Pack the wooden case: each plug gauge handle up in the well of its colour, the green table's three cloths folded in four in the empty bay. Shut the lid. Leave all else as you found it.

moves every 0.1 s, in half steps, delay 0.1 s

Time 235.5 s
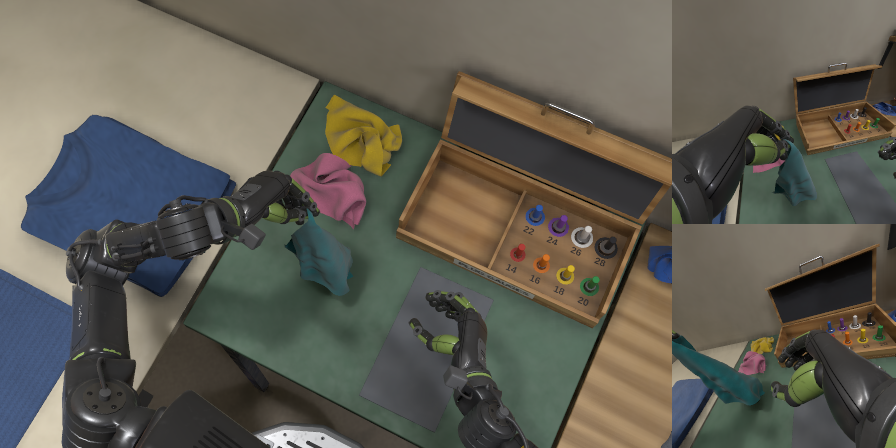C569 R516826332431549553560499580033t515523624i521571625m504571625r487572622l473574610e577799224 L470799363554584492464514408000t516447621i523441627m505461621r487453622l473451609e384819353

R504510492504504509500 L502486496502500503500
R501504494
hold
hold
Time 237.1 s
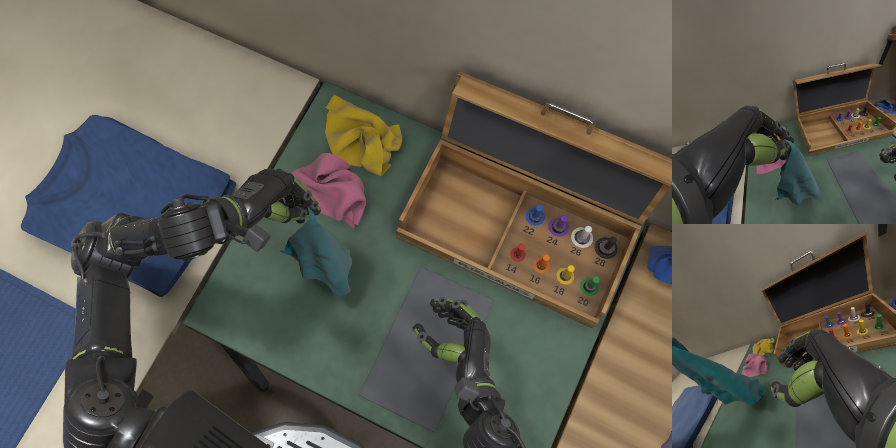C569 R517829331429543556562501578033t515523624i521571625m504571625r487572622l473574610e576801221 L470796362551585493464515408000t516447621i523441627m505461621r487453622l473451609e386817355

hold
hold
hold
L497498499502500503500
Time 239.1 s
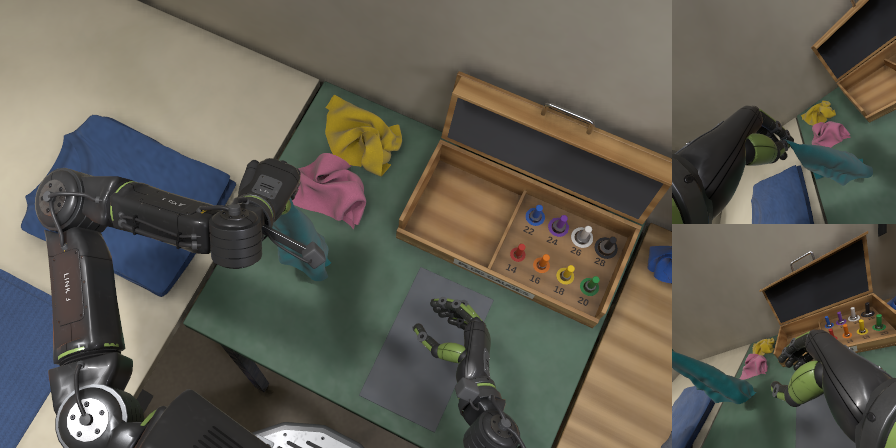C569 R517829331429543556562501578033t515523624i521571625m504571625r487572622l473574610e576801221 L461796369491598519463515408000t516446621i523441628m505461621r487453622l473451609e386778361

L489498505509496523500e515458497
L489498505509496523500e514458495
L489500505510498525500e520460494
L489500505510498525500e518464495
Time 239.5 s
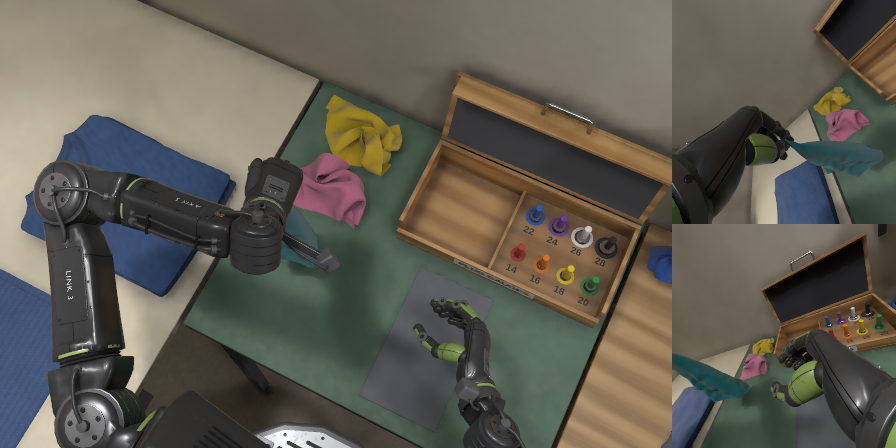C569 R517829331429543556562501578033t515523624i521571625m504571625r487572622l473574610e576801221 L458796371473593526463515408000t516445621i523441628m505461621r487453622l473451609e389769361

L489498505510496525500e520462494
L489498505507496522500e518462490
L491500504508498519500e515464490
L492500503506498513500e512474492
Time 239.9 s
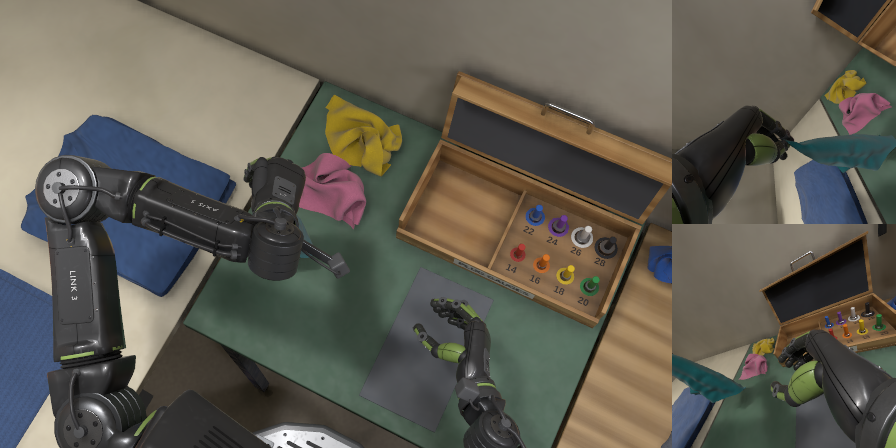C569 R517829331429543556562501578033t515523624i521571625m504571625r487572622l473574610e576801221 L455796373456585531463514408000t516445621i524441628m505461621r487453622l473451609e393761359

L494498502504498509500e509484496
hold
hold
hold
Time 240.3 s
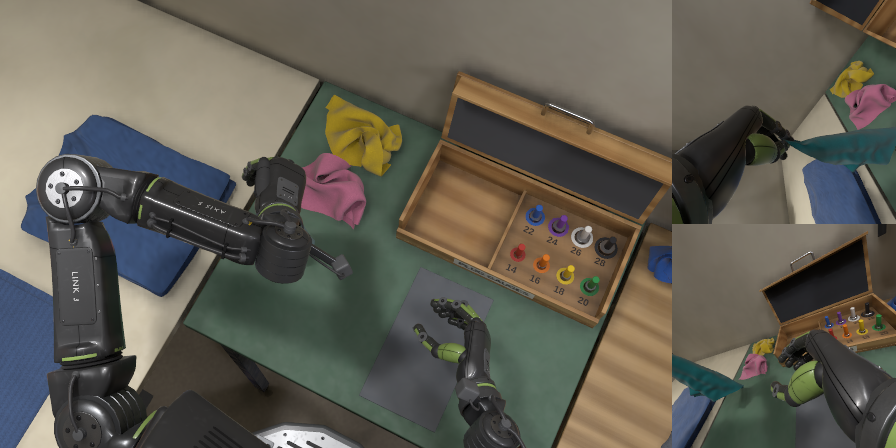C569 R517829331429543556562501578033t515523624i521571625m504571625r487572622l473574610e576801221 L454796373451581533463514408000t516445621i524441628m505461621r487453622l473451609e395757358

hold
hold
hold
hold
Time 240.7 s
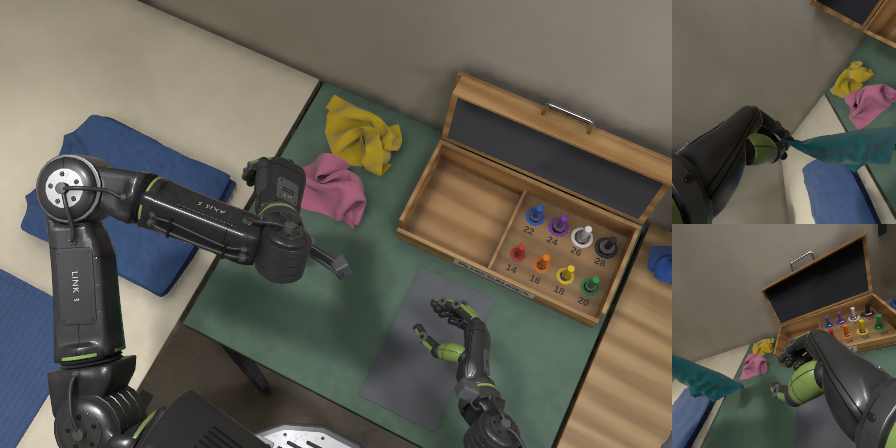C569 R517829331429543556562501578033t515523624i521571625m504571625r487572622l473574610e576801221 L454796373451581533463514408000t516445621i524441628m505461621r487453622l473451609e395757358

hold
hold
hold
hold
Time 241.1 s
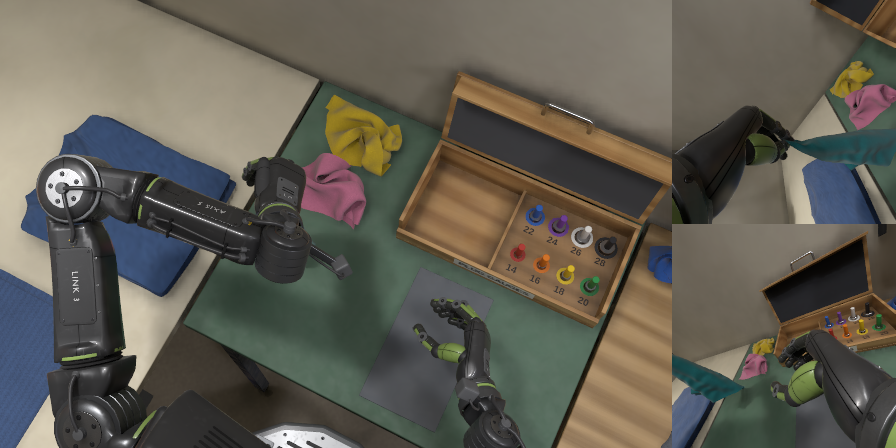C569 R517829331429543556562501578033t515523624i521571625m504571625r487572622l473574610e576801221 L454796373451581533463514408000t516445621i524441628m505461621r487453622l473451609e395757358

hold
hold
hold
hold
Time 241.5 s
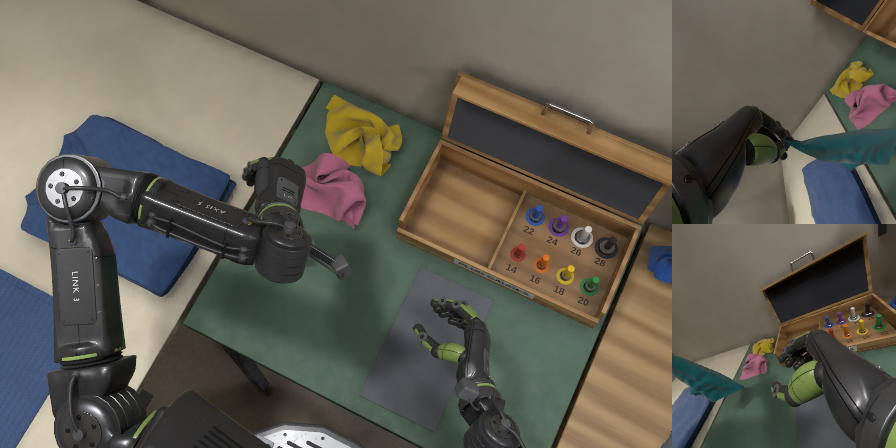C569 R517829331429543556562501578033t515523624i521571625m504571625r487572622l473574610e576801221 L454796373451581533463514408000t516445621i524441628m505461621r487453622l473451609e395757358

hold
hold
hold
hold
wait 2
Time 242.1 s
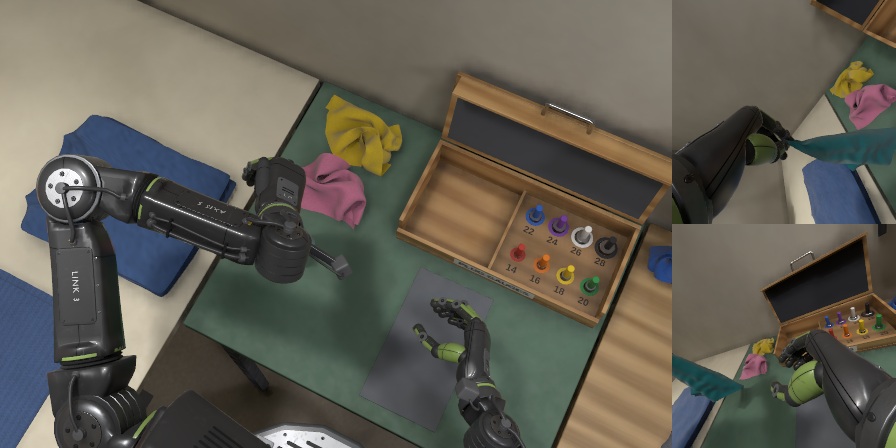C569 R517829331429543556562501578033t515523624i521571625m504571625r487572622l473574610e576801221 L454796373451581533463514408000t516445621i524441628m505461621r487453622l473451609e395757358

hold
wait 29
L498498497499506498500e493496497
L498498494496512498500e484488494
R496498498 L497496492495518496500e469482490
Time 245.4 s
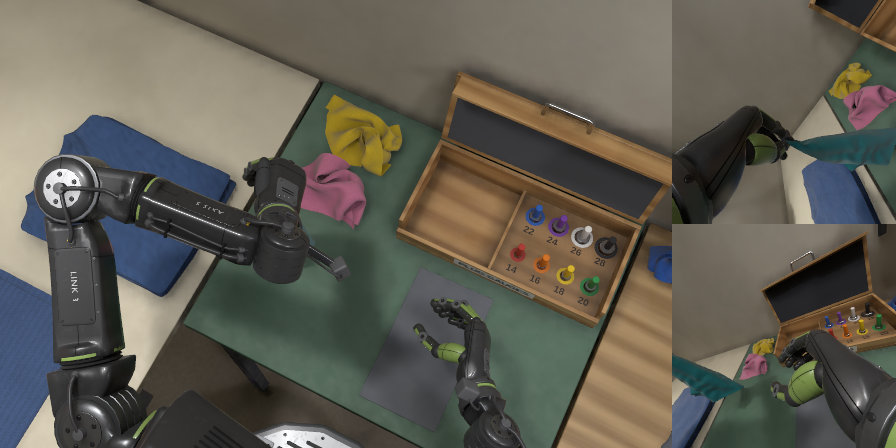C569 R517829331429543556562501578033t515523624i521571625m504571625r487572622l473574610e576801221 L455796373453582533460514409000t516445621i524441628m505461621r487453622l473451609e394756358

L498496489491522494500e462484487
L497496488490528492500e452498489
L497496488489532491500e446510491
L498496489488532489500
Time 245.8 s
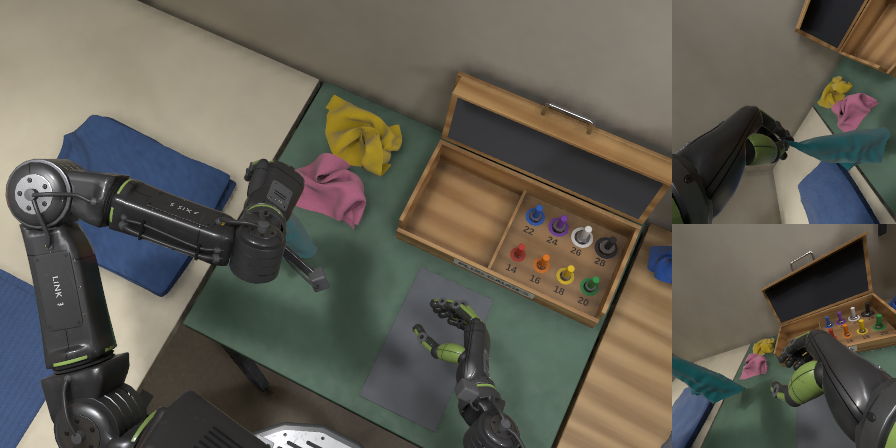C569 R517829331429543556562501578033t515523624i521571625m504571625r487572622l473574610e576801221 L455796371461585535447510416000t515445621i523441628m505461621r487453622l473451609e386754355

L498498489486532490500
L498500489487534492500
L499498488487534492500
L498496487488534493500
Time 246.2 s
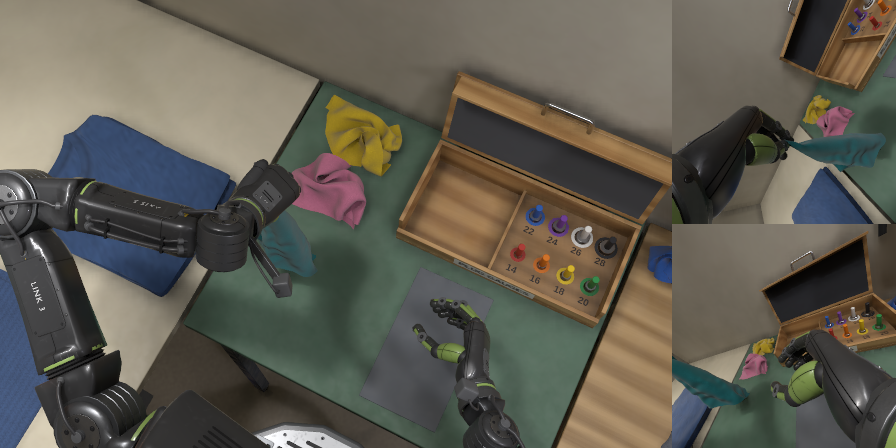C569 R517829331429543556562501578033t515523624i521571625m504571625r487572622l473574610e576801221 L456796369477591534426506433000t515445621i523442627m505461621r487453622l473451609e375758354

L498496487489534495500
L499498488491534497500
L500498490492536498500
L500498490490536500500
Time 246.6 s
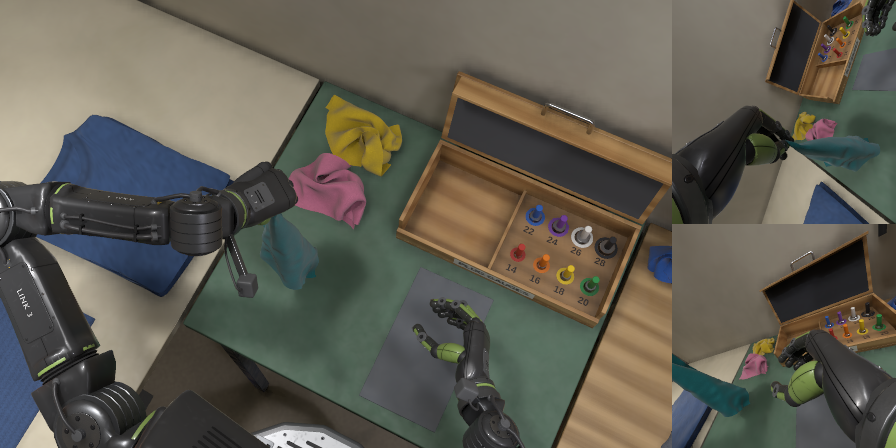C569 R517829331429543556562501578033t515523624i521571625m504571625r487572622l473574610e576801221 L456796366486594532413504451000t515445621i523442627m505461621r487453622l473451609e366763352

L500498490490536500500e479510490
L502498489490536500500
L502496489492536498500
L502498489492536498500
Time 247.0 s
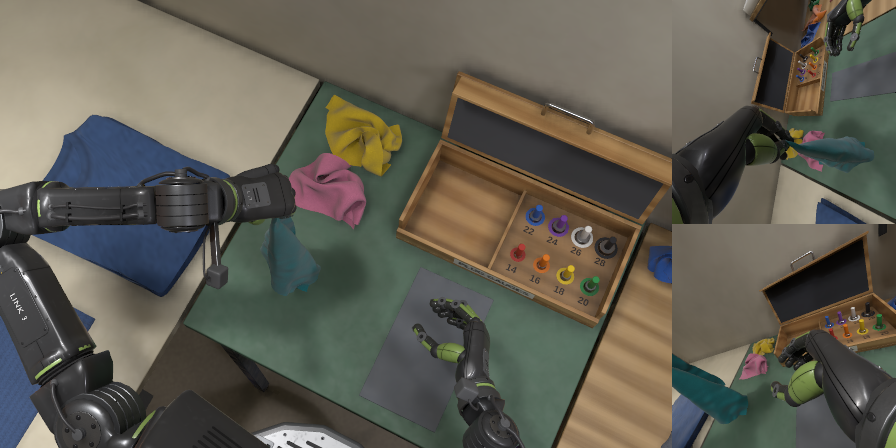C569 R517829331429543556562501578033t515523624i521571625m504571625r487572622l473574610e576801221 L457796364495596527402501480000t515445621i523442627m505461621r487453622l473451609e362766350

L500498490492534498500
L502498489490534500500
L502498489490536500500
L503498491492536498500
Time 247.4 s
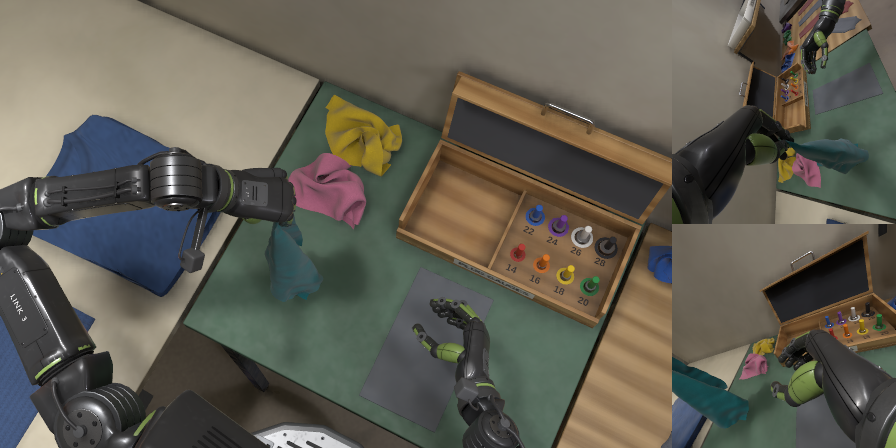C569 R517829331429543556562501578033t515523624i521571625m504571625r487572622l473574610e576801221 L458796362502598521400501506000t515445621i523442627m505461621r487453622l473451609e361769350

L503498491492536498500
L504498488491536501500
L505500489494536502500
L505498489497536502500e523500513
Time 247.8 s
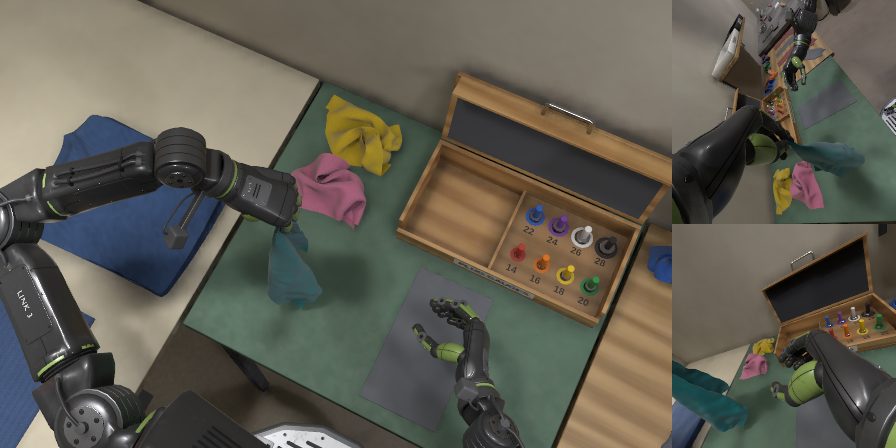C569 R517829331429543556562501578033t515523624i521571625m504571625r487572622l473574610e576801221 L460796360506599513406502533000t515445621i524442627m505461621r487453622l473451609e363772352

L505498489498536504500e529496514
L505498489498536504500e532496515
L505500489496536505500
L505498489498536504500
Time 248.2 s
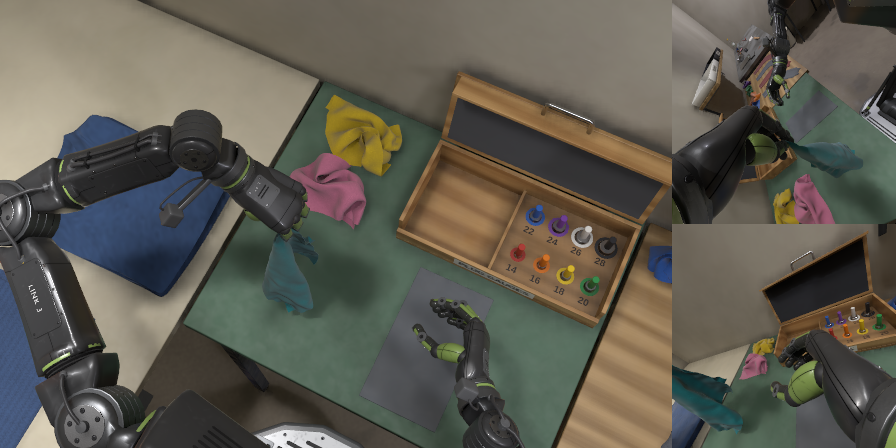C569 R517829331429543556562501578033t515523624i521571625m504571625r487572622l473574610e576801221 L461796358507599509418500557000t515445621i524443627m505461621r487453622l473451609e369772355

L505498489498536504500
L503498491498536504500
L503498491498536504500
L505498489498536504500
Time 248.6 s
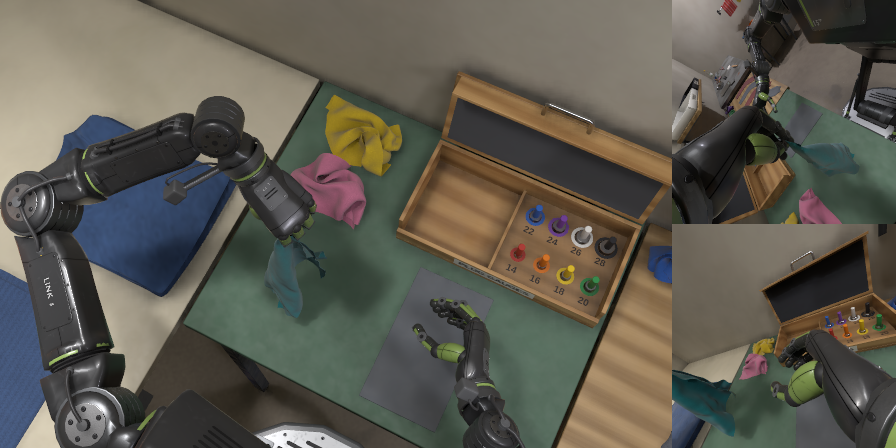C569 R517829331429543556562501578033t515523624i521571625m504571625r487572622l473574610e576801221 L462796356506600506437499577000t515445621i524443627m505461621r487453622l473451609e377772358

L505500489498536504500
L505498489498538504500e543494509
L506498491498536504500e543484507
L505498489498536504500e543488507
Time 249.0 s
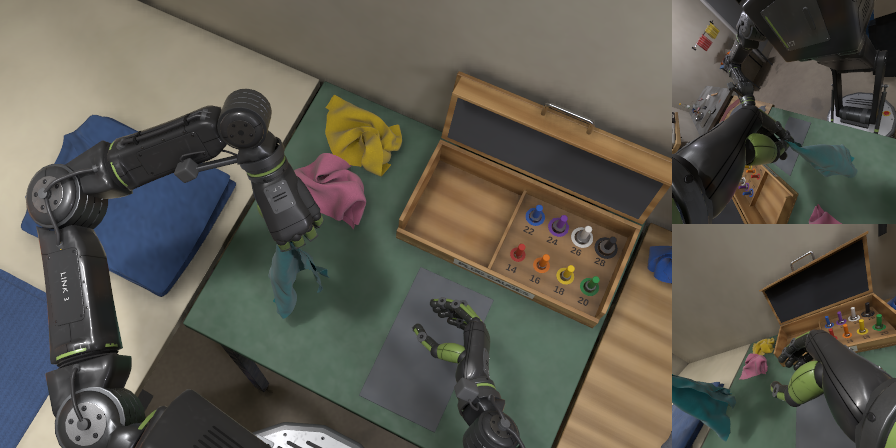C569 R517829331429543556562501578033t515523624i521571625m504571625r487572622l473574610e576801221 L463796354504600503457499590000t515445620i524443627m505461621r487453622l473451609e385772361

L505498489498536504500e542492505
L503498491498532504500e542496505
L502500492501528504500
L502498492499522503500t505477486
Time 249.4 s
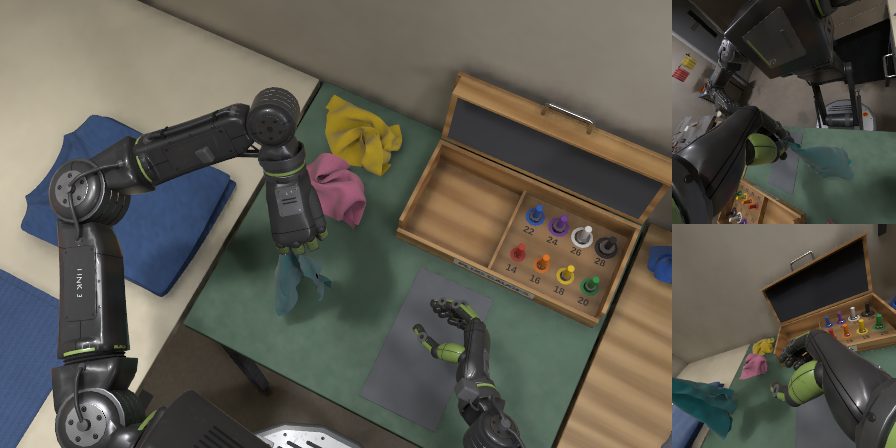C569 R517829331429543556562501578033t515523624i521571625m504571625r487572622l473574610e576801221 L465796352501600500485500599000t515444620i524443627m505461621r487453622l473451609e394770362

L501498494499514503500
hold
L497500499500502500500
L496500498
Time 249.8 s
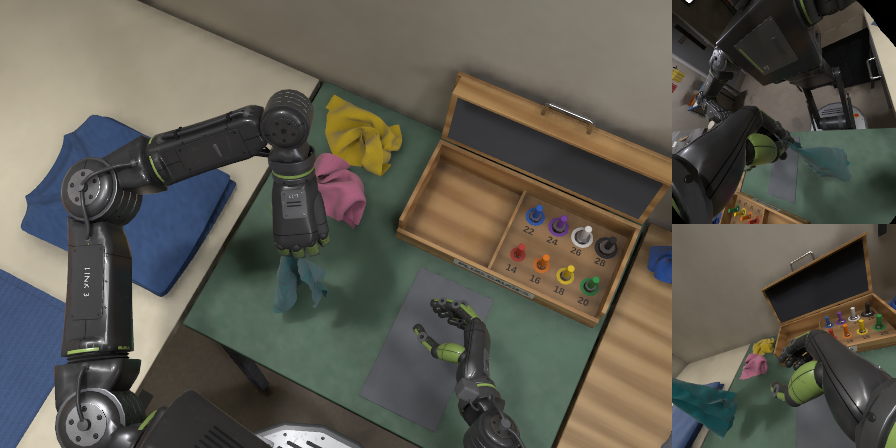C569 R517829331429543556562501578033t515523624i521571625m504571625r487572622l473574610e576801221 L465796351499600500494500600000t515444620i524443627m505461621r487453622l473451609e398770362

hold
hold
hold
hold
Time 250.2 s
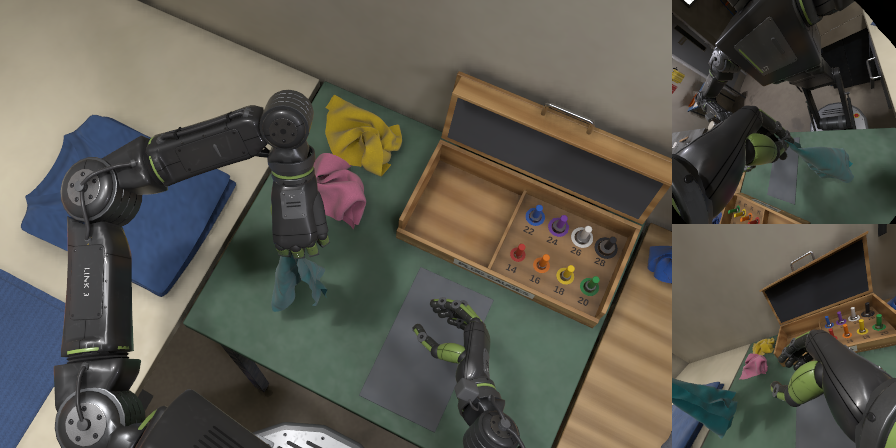C569 R517829331429543556562501578033t515523624i521571625m504571625r487572622l473574610e576801221 L465797351499600500494500600000t515444620i524443627m505461621r487453622l473451609e398771362

hold
hold
hold
hold
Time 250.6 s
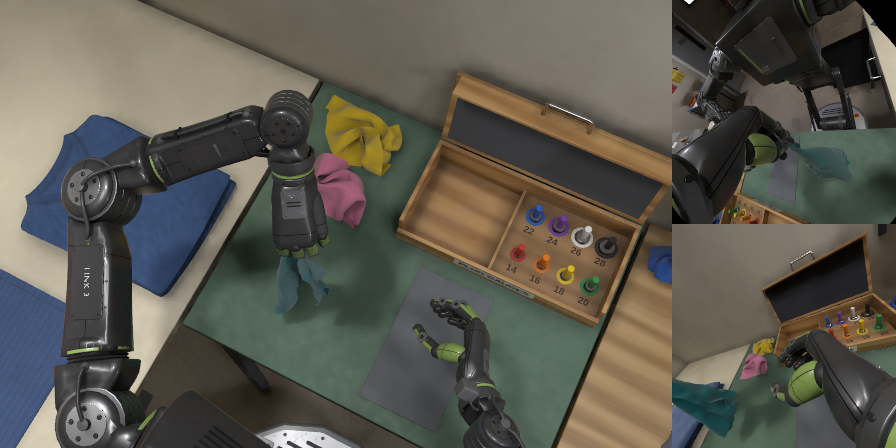C569 R517829331429543556562501578033t515523624i521571625m504571625r487572622l473574610e576801221 L465797351499600500494500600000t515444620i524443627m505461621r487453622l473451609e398771362

hold
hold
hold
hold
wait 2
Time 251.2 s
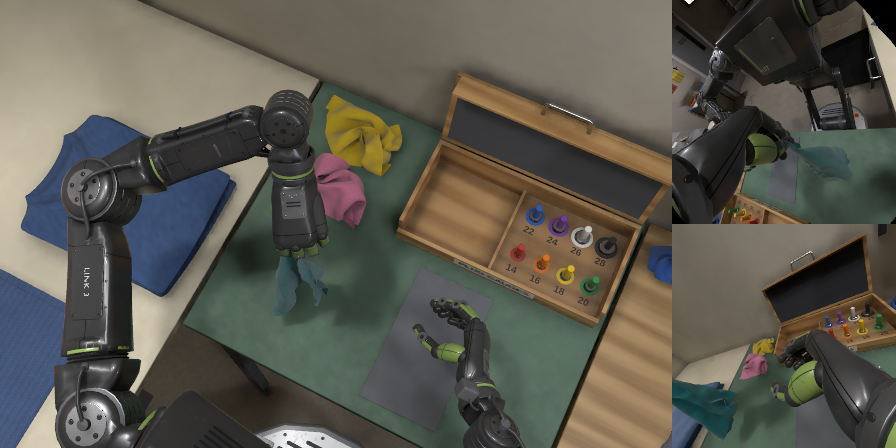C569 R517829331429543556562501578033t515523624i521571625m504571625r487572622l473574610e576801221 L465797351499600500494500600000t515444620i524443627m505461621r487453622l473451609e398771362

hold
hold
hold
hold
hold
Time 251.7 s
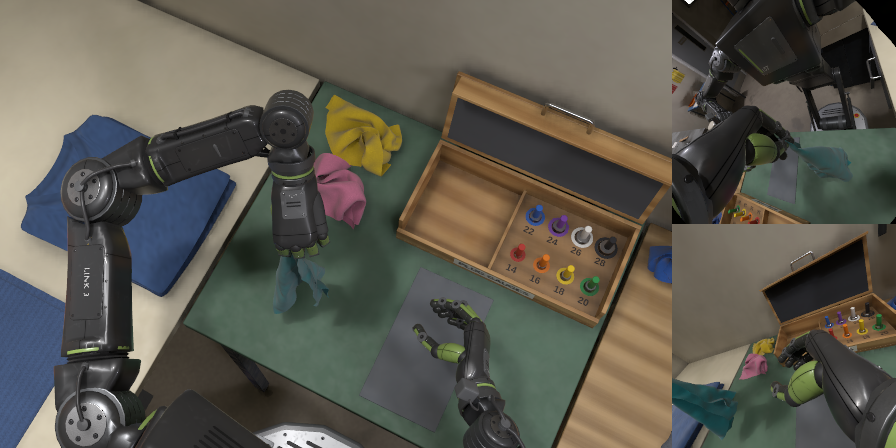C569 R517829331429543556562501578033t515523624i521571625m504571625r487572622l473574610e576801221 L465797351499600500494500600000t515444620i524443627m505461621r487453622l473451609e398771362

hold
hold
hold
R494498502r500497500l500497500 L498496501500498500500
R491500504501502502500t500506499i500496499m500498499 L501496504500494500500
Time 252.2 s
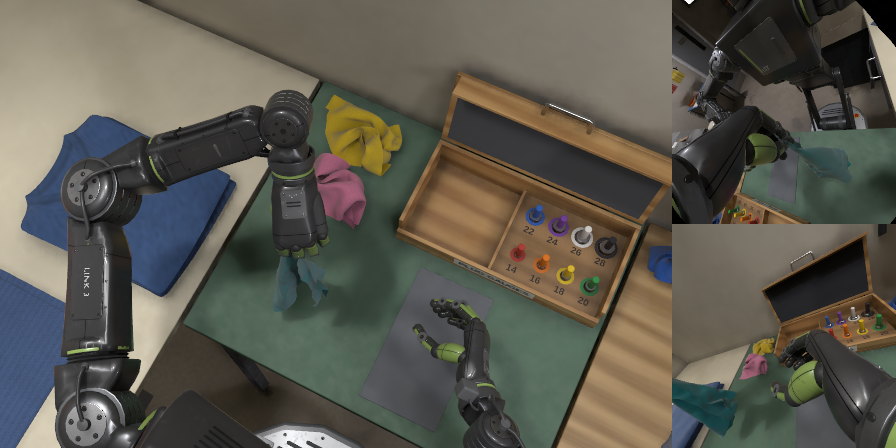C569 R517829331429543556562501578033t515523624i521571625m504571625r487572622l473574610e576801221 L465797351499600500494500600000t515444620i524443627m505461621r487453622l473451609e398771362

R486504507t500502500i500497500m500498500 L505496507500488500500
R481506508503504501500t500508499i500496500m500498500 L506496508500484500500
R478506510t500498501i500502501m500501501 L506496513500482500500
R475506513501504502500t500507499i500497499m500498499 L507496514500478500500
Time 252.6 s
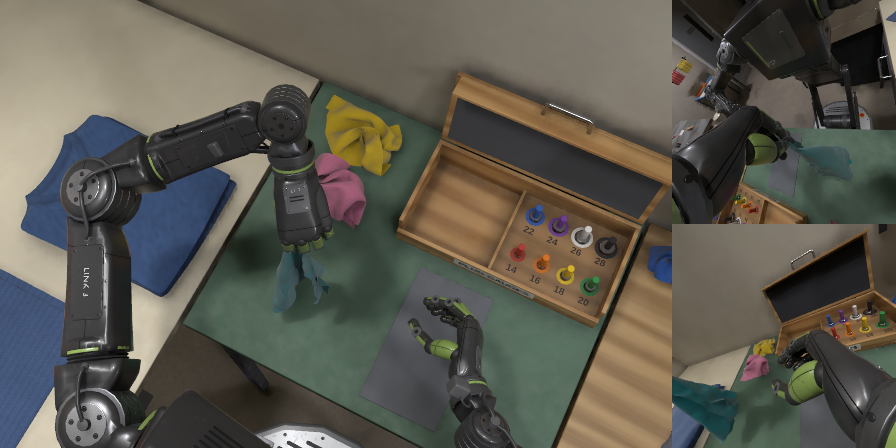C569 R514830333430541558564500577025t515528623i521567625m504569625r487569622l473571610e576805224 L467796353499600500484500599000t515444620i524443627m505461621r487453622l473451609e398770362

R475508513501506502500t500496501i500501500m500499500e495526532 L507494514502478499500
R475508513503506501500m500499500 L509494513502478499500
R475506513503506501500 L510496515500478500500
R475508513501506502500 L509496516500478500500e493490497
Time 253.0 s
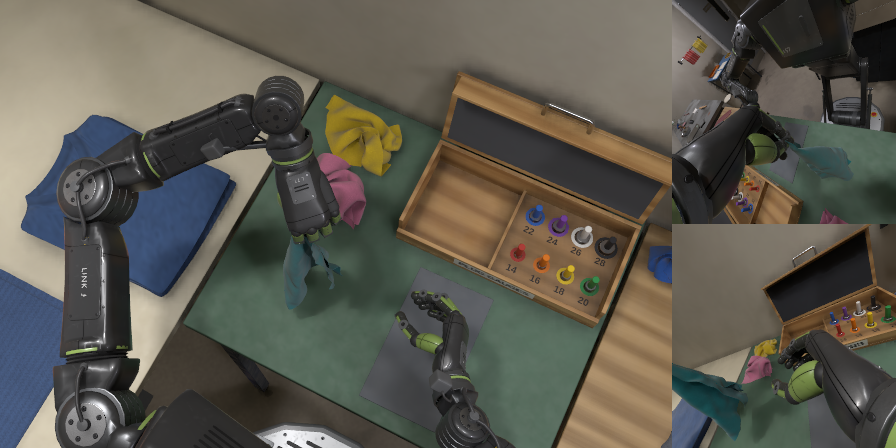C569 R509832336432540561567500574027t515526624i521568625m504568625r487569622l473571610e575811230 L469795357500600500468499595000t515444620i524443627m505461621r487453622l473451609e397770362

R475508513501504502500 L509494513499478498500e494494499
R473508514501504502500 L509492513499478498500e497496499
R473508514503506501500 L509496513500478500500
R475508513503506501500 L509494513502478499500
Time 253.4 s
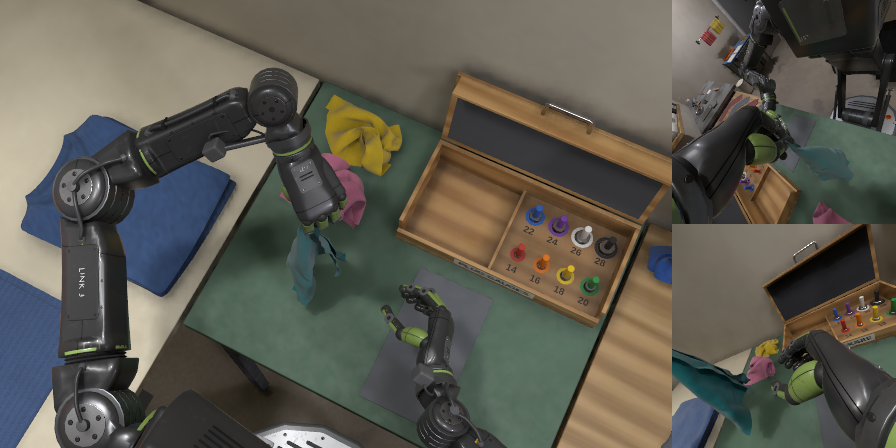C569 R504834339434538564570500572028t515525624i521568625m504568625r487569622l473571610e572817236 L472794360500600500453500588000t515444620i524443627m505461621r487453622l473451609e396769361

R478506510 L508496512502480499500
R481504508501504502500 L507496510500482500500
R485504506 L505496507500486500500
R491502504 L502496503500490500500
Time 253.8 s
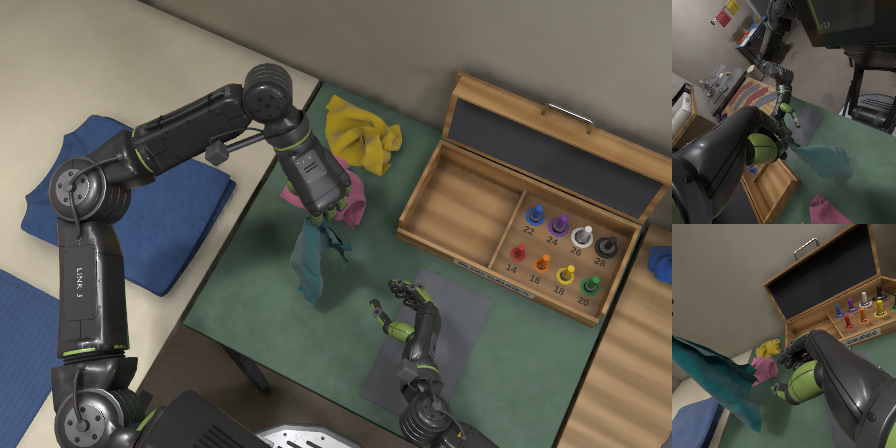C569 R500836342436537567572500569028t515525624i521568625m504568625r487569622l473571610e568824241 L474794363500600500440500580000t515444620i524443627m505461621r487453622l473451609e395768361

R494500502
L500498500
hold
hold
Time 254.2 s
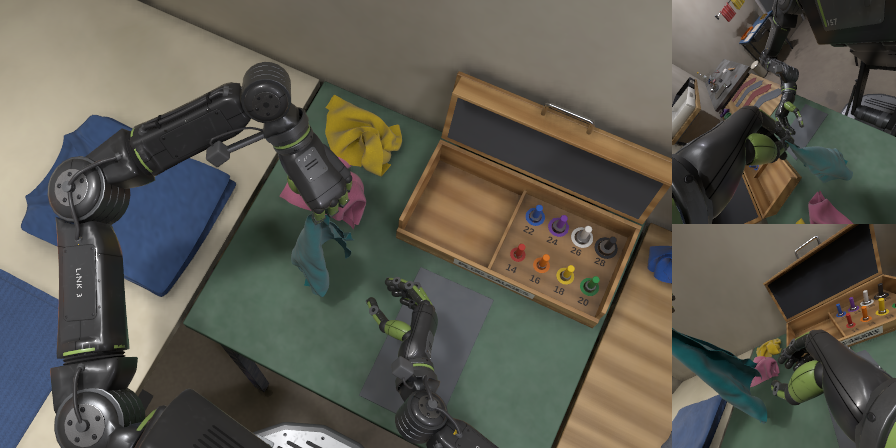C569 R499836343436537567572500569028t515525624i521568625m504568625r487569622l473571610e567825243 L474794364500600500438500578000t515444620i524443627m505461621r487453622l473451609e395768361

L498498497
hold
R501498497
hold
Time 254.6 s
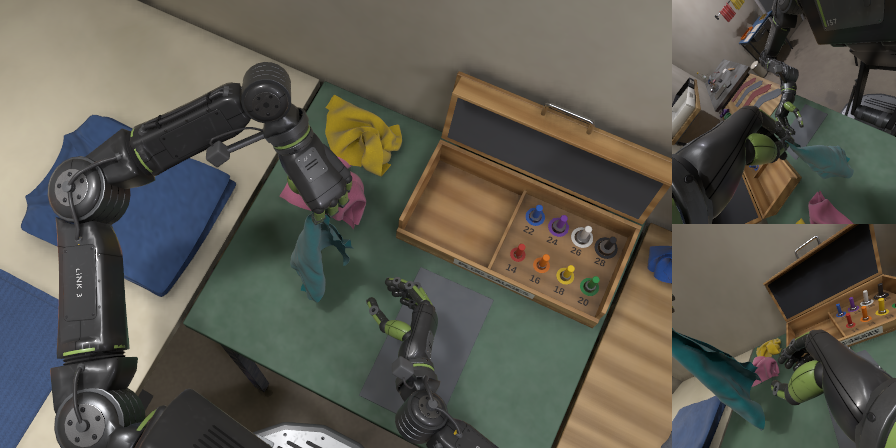C569 R499836343436537567572500569028t515525624i521568625m504568625r487569622l473571610e567825243 L474794364500600500438500578000t515444620i524443627m505461621r487453622l473451609e395768361

hold
hold
hold
hold
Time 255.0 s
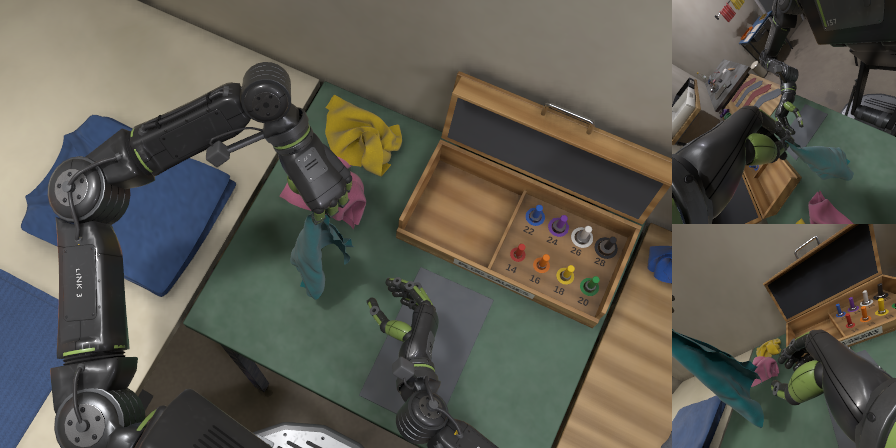C569 R499836343436537567572500569028t515525624i521568625m504568625r487569622l473571610e568825242 L474794364500600500438500578000t515444620i524443627m505461621r487453622l473451609e395768361

hold
hold
hold
hold
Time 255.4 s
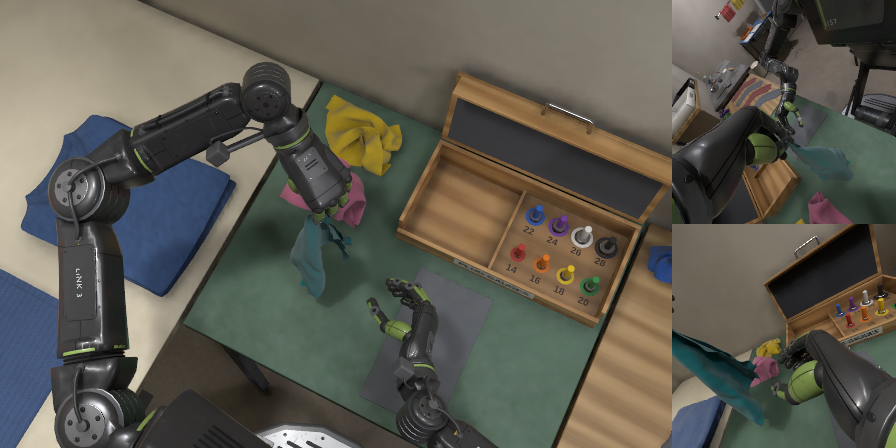C569 R499836343436537567572500569028t515525624i521568625m504568625r487569622l473571610e568825242 L474794364500600500438500578000t515444620i524443627m505461621r487453622l473451609e395768361

hold
hold
hold
hold
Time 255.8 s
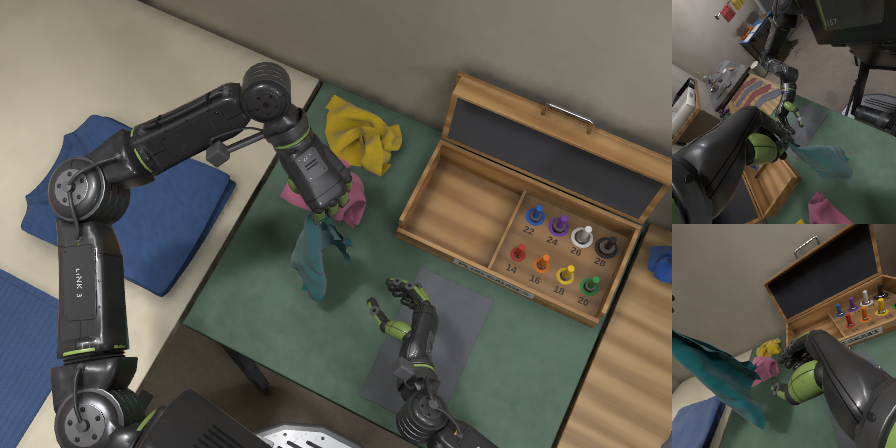C569 R499836343436537567572500569028t515525624i521568625m504568625r487569622l473571610e568825242 L474794364500600500438500578000t515444620i524443627m505461621r487453622l473451609e395768361

hold
hold
hold
hold
hold
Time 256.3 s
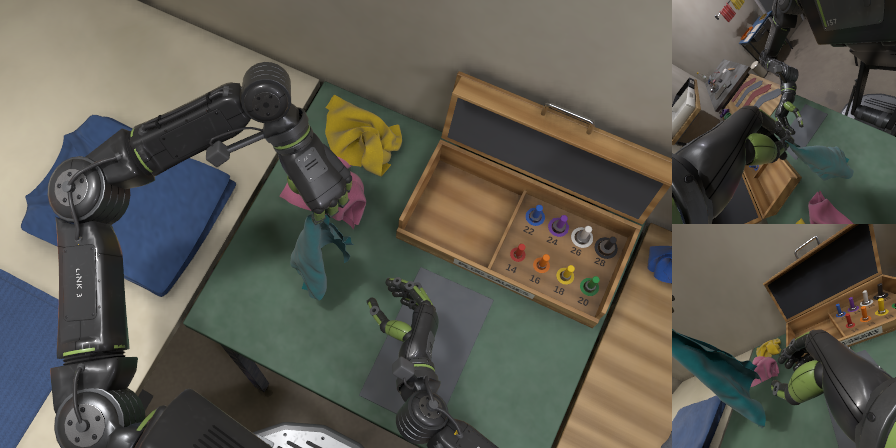C569 R499836343436537567572500569028t515525624i521568625m504568625r487569622l473571610e568825242 L474794364500600500438500578000t515444620i524443627m505461621r487453622l473451609e395768361

hold
hold
hold
hold
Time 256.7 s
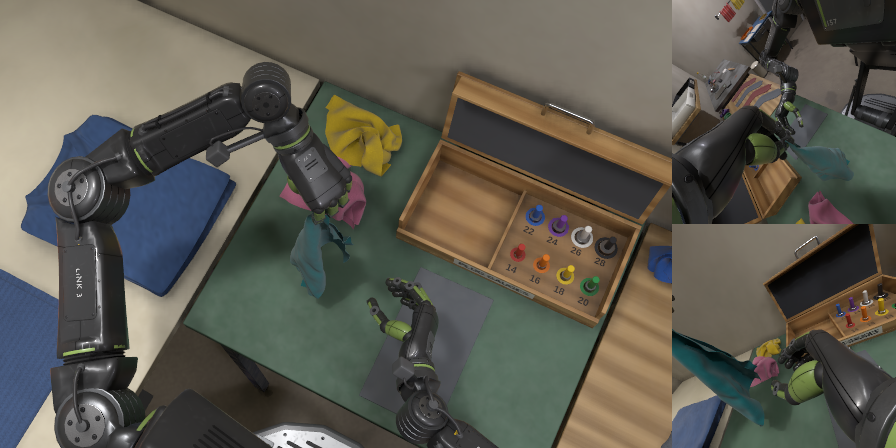C569 R499836343436537567572500569028t515525624i521568625m504568625r487569622l473571610e568825242 L474794364500600500438500578000t515444620i524443627m505461621r487453622l473451609e395768361

hold
hold
hold
R497500502500502500500t500502500i500498500m500498500r500497500l500498500
R493504505t500504500i500499500m500499500l500497500
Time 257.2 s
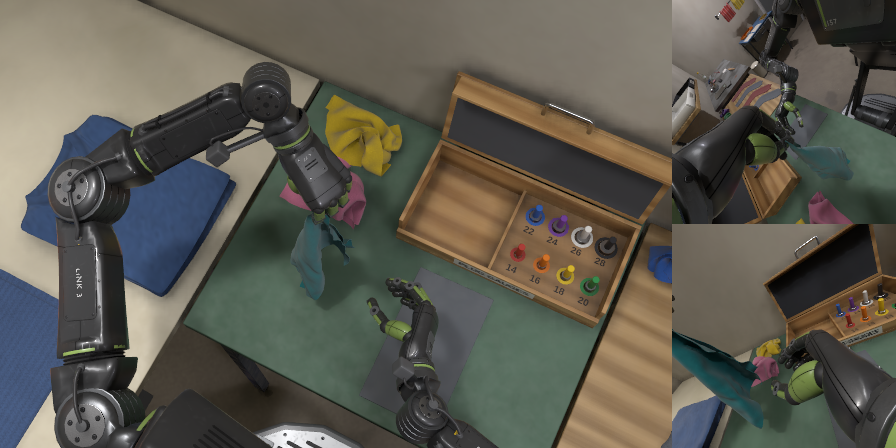C569 R499836343436537567572500569028t515525624i521568625m504568625r487569622l473571610e568825242 L474794364500600500438500578000t515444620i524443627m505461621r487453622l473451609e395768361

R490508510502502499500t501513497i500494499m500497499
R486512512503504501500t500504499i500498500m500499500
R483514514501504502500t501510497i500494499m500496499
R482516517501504502500t499498501i500501500m500500501e483520524
